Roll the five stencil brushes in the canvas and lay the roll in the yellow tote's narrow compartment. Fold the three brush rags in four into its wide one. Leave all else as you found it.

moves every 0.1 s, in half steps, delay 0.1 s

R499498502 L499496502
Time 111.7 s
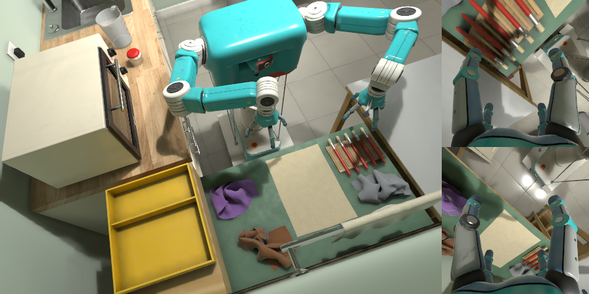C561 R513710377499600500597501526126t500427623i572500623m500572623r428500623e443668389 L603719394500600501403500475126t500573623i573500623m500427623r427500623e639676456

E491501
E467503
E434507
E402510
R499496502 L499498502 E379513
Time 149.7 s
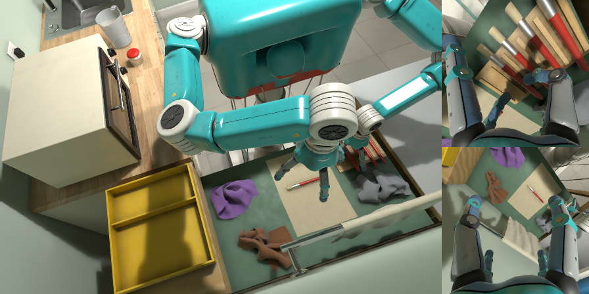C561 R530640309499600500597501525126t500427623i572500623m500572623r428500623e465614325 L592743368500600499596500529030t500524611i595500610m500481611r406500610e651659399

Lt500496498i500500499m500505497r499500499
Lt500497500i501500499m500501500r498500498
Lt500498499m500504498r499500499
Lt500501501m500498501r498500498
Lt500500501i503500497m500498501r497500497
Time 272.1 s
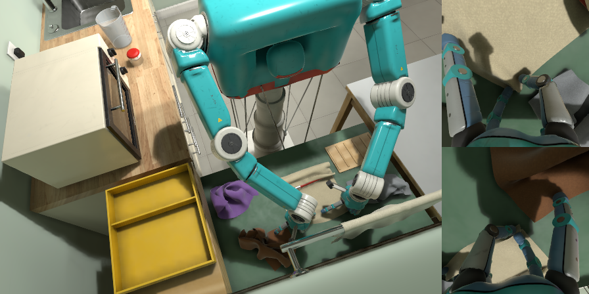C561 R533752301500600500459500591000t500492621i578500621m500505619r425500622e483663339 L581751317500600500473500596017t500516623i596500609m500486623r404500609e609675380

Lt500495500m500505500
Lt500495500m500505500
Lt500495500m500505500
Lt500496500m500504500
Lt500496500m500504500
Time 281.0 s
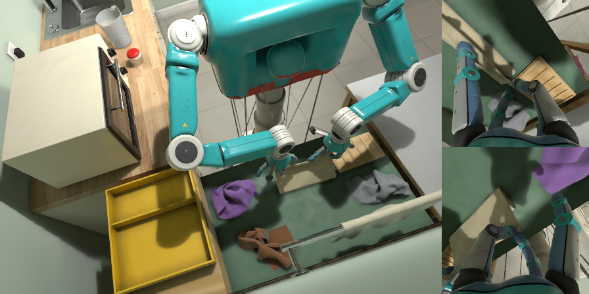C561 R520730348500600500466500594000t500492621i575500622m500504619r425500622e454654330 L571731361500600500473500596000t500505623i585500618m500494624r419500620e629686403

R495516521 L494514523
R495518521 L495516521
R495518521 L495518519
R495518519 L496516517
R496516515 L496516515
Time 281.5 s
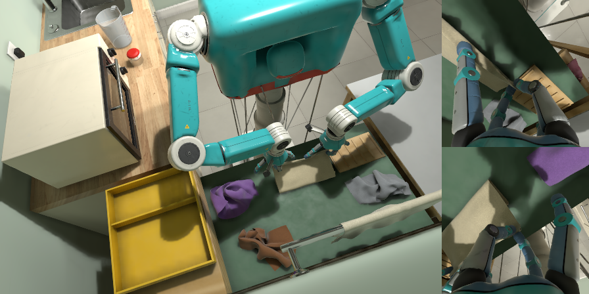C561 R519736354500600500466500594000t500492621i575500622m500504619r425500622e454658332 L569736366500600500473500596000t500505623i585500618m500494624r419500620e629688407

R495516513 L496516515
R495516511 L497514514
R497516512 L497512512
R498514510 L499512510
R498512510 L499512510
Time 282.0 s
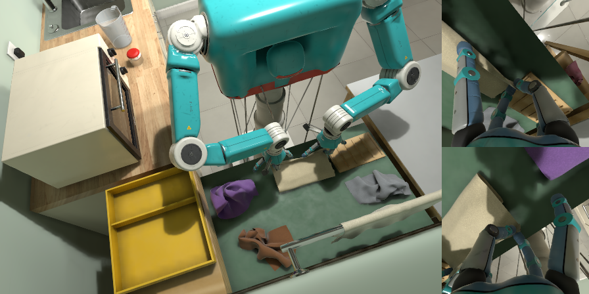C561 R518741357500600500466500594000t500492621i575500622m500504619r425500622e454662333 L568741369500600500473500596000t500505623i585500618m500494624r419500620e628690410

R498512508 L498512508
R499506504
R500500502 L500500502
hold
hold
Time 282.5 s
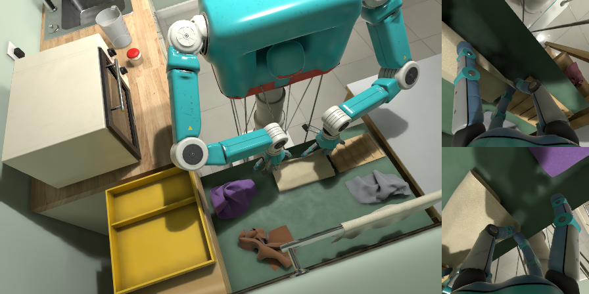C561 R518743358500600500466500594000t500492621i575500622m500504619r425500622e454663334 L568742370500600500473500596000t500505623i585500618m500494624r419500620e628690411

R500504500 L500502502
R500512500 L500508500
R500516500 L500512500
R500518500 L500514500
R501518496 L500514498
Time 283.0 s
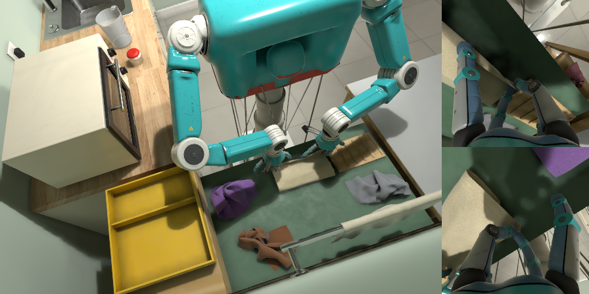C561 R518746357500600500466500594000t500492621i575500622m500504619r425500622e455665335 L568745370500600500473500596000t500505623i585500618m500494624r419500620e628691411

R501516494 L503512495
R502512490 L502510490
R502508490 L502508490
R500504494 L501502494
hold
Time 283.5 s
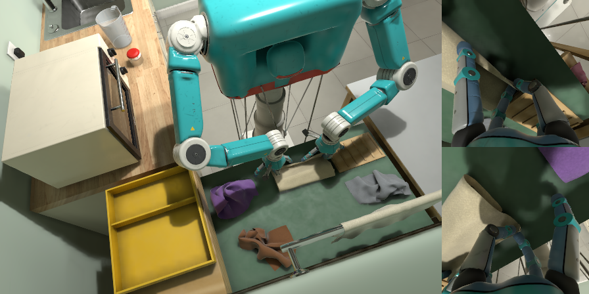C561 R519750355500600500466500594000t500492621i575500622m500504619r425500622e456666336 L569748368500600500473500596000t500505623i585500618m500494624r418500620e627691411

hold
R500498500
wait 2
Rt500509494i501500500m500489493r499500500 Lt500487491m500521486
Rt500503498i508500496m500497498r492500496 Lt500495495i504500497m500511492r496500498
Rt500494501i515500491m500508502r486500492 Lt500507499i507500495m500495498r491500494
Rt500489502m500514504r485500491 Lt500513500m500488499r487500490
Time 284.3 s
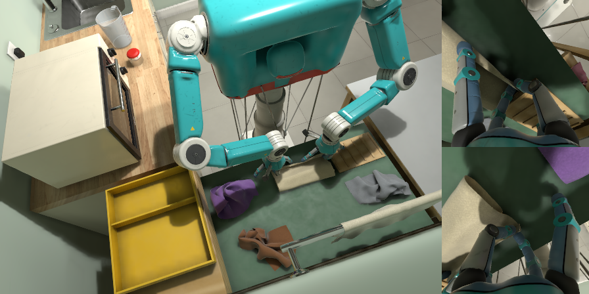C561 R519750355500600500466500594000t500492621i579500620m500505619r421500620e456666336 L569748368500600500473500596000t500506623i586500617m500494623r417500619e627691411

Rt500488502i511500493m500516504r486500491 Lt500514501m500486500r490500492
Rt500493501i508500495m500510502r491500493 Lt500509501i503500497
Ri506500496r494500495 Lt500503500i504500497m500495501r494500495
Ri504500497m500501500 Lr494500495
Ri502500498
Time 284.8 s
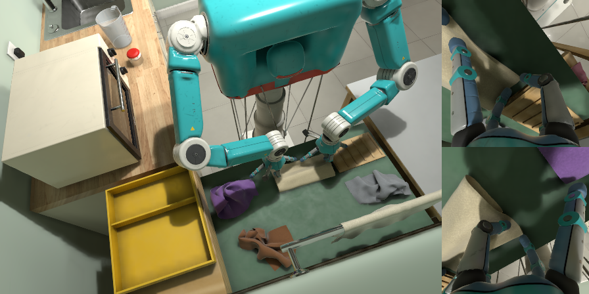C561 R518750355500600500466500594025t500481623i595500610m500519623r405500610e456666336 L569748368500600500473500596025t500519623i592500613m500481623r406500611e627691411

Li503500497r498500498
Li503500497
Ri502500498 Li503500497
hold
R500494502 L500496502i505500495
R497490505 L499492504
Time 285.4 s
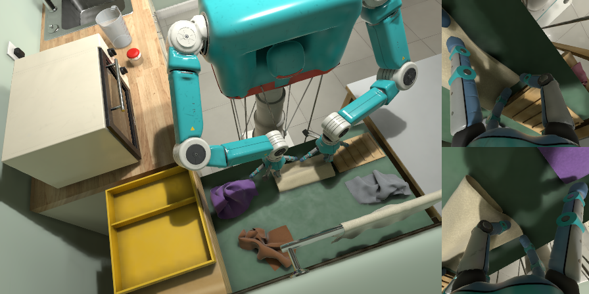C561 R518750355500600500466500594025t500481623i594500610m500519623r404500608e455666336 L569748368500600500473500596024t500519623i592500612m500481623r404500609e627691411

R494486507 L500488506i503500497
R496482507 L500484508i503500497
R497480505 L500482508
R497480505 L502482509
R499478504500502500500 L504480507500502500500i505500495
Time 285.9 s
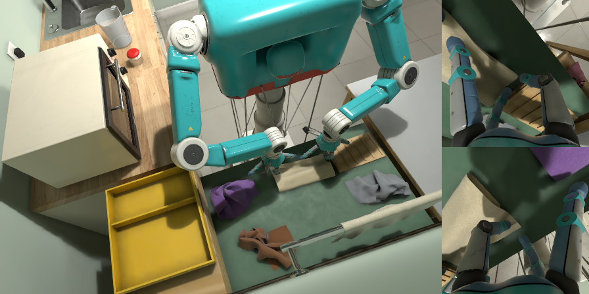C561 R517746356500600500466500594025t500481623i594500610m500519623r404500608e454664335 L569745370500600500473500596024t500519623i592500612m500481623r404500609e628690411

R499476504500506500500 L507476506500508500500
R500474502500512500500 L511472505500516500500e521482489
R504472501500520500500 L519470505500524500500i503500497
R509470498500528500500 L530468506500532500500i503500497
R511470497500530500500 L539468508500534500500
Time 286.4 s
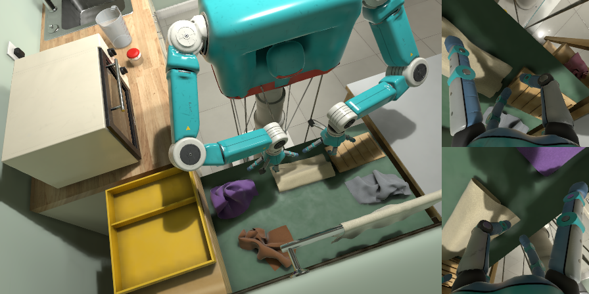C561 R518739356500600500481500598025t500481623i594500610m500519623r404500608e453662334 L574737371500600500491500600024t500519623i593500611m500481623r404500609e635685410

R513470497500530500500 L547466508500534500500
R516470496500528500500 L556466508500534500500
R518472492500526500500 L560466509500532500500
R520472493500526500500 L560466509502528500500
R518474492500524500500 L560468509502526500500
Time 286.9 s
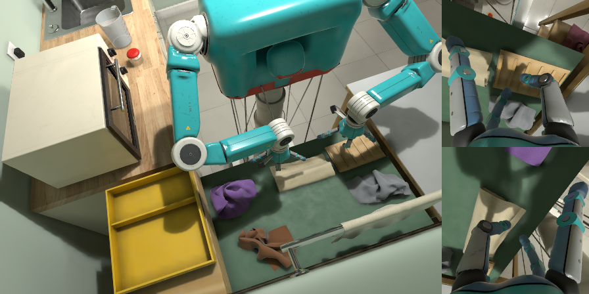C561 R523731355500600500508500600025t500481623i594500610m500519623r404500608e455662333 L589729373500600500522500598024t500519623i593500612m500481623r404500609e650673413

R519476490500520500500 L558472507500524500500
R518478492500518500500 L556474506500522500500
R518478492500518500500 L554472506500520500500
R514482493500514500500 L546476506500516498500
R507490498500508500500 L524488504
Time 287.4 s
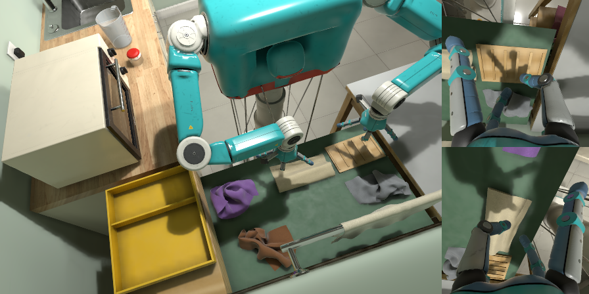C561 R528726352500600500526500597025t500481623i594500610m500519623r404500608e459661333 L605722375500600500542500591024t500519623i593500612m500481623r404500609e660661420

L506496501500502500500
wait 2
Rt500499501i502500498m500501501r501500501
Rt500488504i497500502m500512504r505500504
Rt500472505i489500508m500531505r513500510
Rt500455501i482500511m500545501r520500513
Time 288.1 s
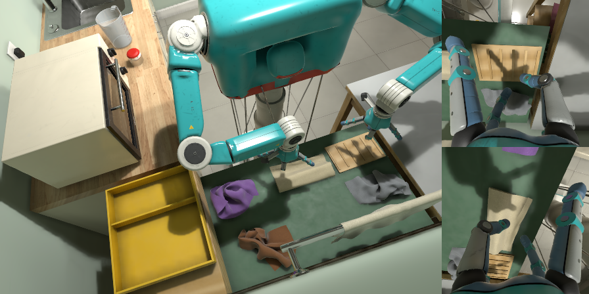C561 R528726352500600500527500596045t500470627i590500614m500529627r408500612e459661333 L605722375500600500542500591024t500519623i593500612m500481623r404500609e661660420

Rt500458497i483500509m500544497r519500511
Rt500472495i490500505r514500507
Rt500487496i496500501m500515496
Ri501500498
Ri503500497
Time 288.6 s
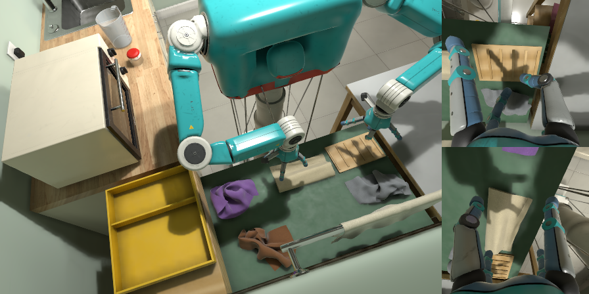C561 R528726352500600500527500596126t500428623i569500626m500572624r427500623e459661333 L605722375500600500542500591024t500519623i593500612m500481623r404500609e661660420

Ri504500497
R507498498500502500500t500506500i496500497m500494499r507500500
R522502493500506500500t500506500i493500498m500490499r510500500
R537506491500510500500i495500499m500491499r505500500
R544510489500514500500t500504500i497500500m500496500r504500500
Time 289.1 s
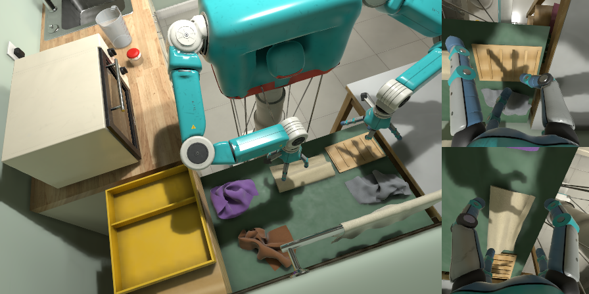C561 R532727350500600500531500595117t500433623i564500624m500564623r435500623e463662334 L605722375500600500542500591024t500519623i593500612m500481623r404500609e661660420

R545512487500518500500t500503500i499500500m500499500r502500500
R543516486500520500500t500503500
R540520490498518500500t500500501i497500501m500496501r503500501
R531522491498514500500t500506502i488500502m500488502r511500502
R523522491500510500500t500501500i499500500m500498500r501500500
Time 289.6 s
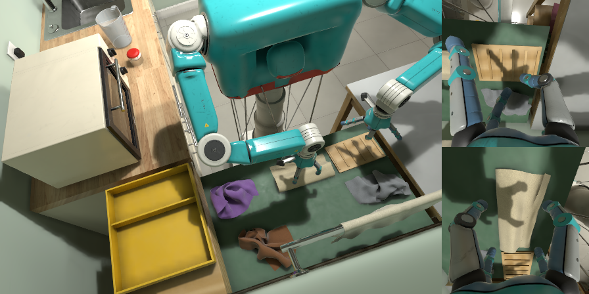C561 R544732347500600500546500589110t500437624i561500624m500560624r439500624e473665337 L605722375500600500542500591024t500519623i593500612m500481623r404500609e661660420

R516524494500506500500t500506501i493500501m500493501r507500501
R511522497t500498498i506500498m500507498r495500498
R509520498t500498499m500506499
R504516499500502500500
hold
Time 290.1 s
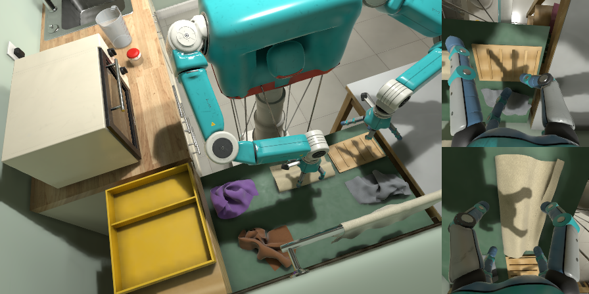C561 R547739346499600500549500587111t500438623i562500623m500562623r439500623e477668340 L605722375500600500542500591024t500519623i593500612m500481623r404500609e661660420

R500500500
Rr499500500
hold
R500500500t500505500i495500500m500496500r504500500
R500506498r505500500
R501512496t500503500i498500500m500499500r503500500
